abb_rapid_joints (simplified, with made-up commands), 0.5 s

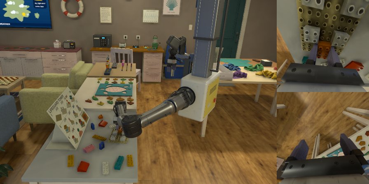R joints 107 74 -82 110 -77 111 -141, 420 -420 292, 0 0 -100, 0 100 0, 94. L joints 57 72 -68 120 77 -87 -15, 409 368 29, -1 0 -100, 88 47 -1, 30. Torso joints 279. Base. Camera -439 1446 832, 51 -78 -36, -83 -56 2
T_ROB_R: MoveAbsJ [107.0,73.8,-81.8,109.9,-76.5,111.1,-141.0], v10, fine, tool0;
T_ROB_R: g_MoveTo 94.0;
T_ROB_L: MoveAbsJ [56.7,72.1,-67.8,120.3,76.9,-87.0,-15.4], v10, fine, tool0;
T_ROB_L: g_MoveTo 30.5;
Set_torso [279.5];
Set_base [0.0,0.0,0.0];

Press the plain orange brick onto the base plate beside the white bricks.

T_ROB_R: MoveAbsJ [107.0,73.9,-81.8,109.8,-76.5,111.3,-141.2], v10, fine, tool0;
T_ROB_L: MoveAbsJ [55.4,71.7,-68.4,119.9,75.7,-85.7,-15.2], v20, fine, tool0;
T_ROB_L: g_MoveTo 0.5;
Set_base [0.0,-0.1,0.0];
